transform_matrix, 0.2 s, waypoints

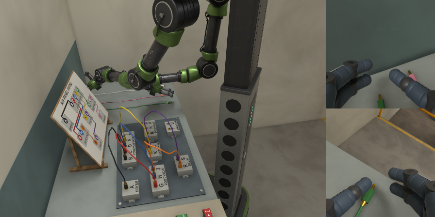R 331 -176 69, -54 -61 -58, -84 39 38, 23, tips 0 -21 146, 12 19 146, -12 19 147. L 789 94 111, 69 46 -56, 31 -89 -34, 22, tips 0 20 145, 12 -19 147, -12 -19 147. Base. Camera -290 1004 822, 42 -73 -54, -88 -46 -6
right matrix: 0.010 -0.840 -0.543 0.331 -0.690 0.387 -0.611 -0.176 0.723 0.380 -0.576 0.069; gripper: 0.023; thumb: 0.000 -0.021 0.146; index: 0.012 0.019 0.146; middle: -0.012 0.019 0.147
left matrix: 0.654 0.313 0.688 0.789 -0.061 -0.885 0.461 0.094 0.754 -0.343 -0.560 0.111; gripper: 0.022; thumb: 0.000 0.020 0.145; index: 0.012 -0.019 0.147; middle: -0.012 -0.019 0.147
base: 0.000 0.000 0.000

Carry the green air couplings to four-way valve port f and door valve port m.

right matrix: 0.007 -0.822 -0.570 0.326 -0.654 0.427 -0.624 -0.190 0.756 0.377 -0.534 0.069; index: 0.012 0.019 0.147
left matrix: 0.640 0.288 0.712 0.780 -0.108 -0.884 0.454 0.100 0.761 -0.368 -0.535 0.074; gripper: 0.023; thumb: 0.000 0.021 0.145; middle: -0.012 -0.020 0.147
